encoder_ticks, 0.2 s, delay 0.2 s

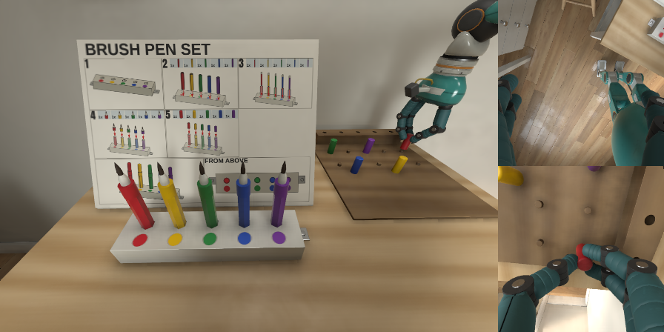R joints 40 84 -49 72 93 -72 9, 405 -597 58, 1 0 -100, 97 -23 1, 3, tips 0 -10 145, 12 10 146, -12 11 146. L joints 6 129 22 107 -47 94 -60, 313 358 418, 0 -1 -100, 1 -100 1, 126, tips 0 75 145, 12 -74 147, -12 -74 147. Torso joints 486. Base. Head -24 37. Camera 188 -36 278, 73 -33 -60, -41 -91 0
2500,3007,1496,2863,3108,1230,2150,3,0,-10,145,12,10,146,-12,11,146,2111,3518,2304,3271,1518,3114,1361,126,0,75,145,12,-74,147,-12,-74,147,486,0,0,2048,1775,2465

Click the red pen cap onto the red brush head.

2559,3085,1494,3004,3135,1172,2253,0,0,4,138,12,-2,141,-12,-1,141,2113,3517,2304,3271,1517,3115,1361,126,0,75,145,12,-74,147,-12,-74,147,486,0,0,2048,1775,2465
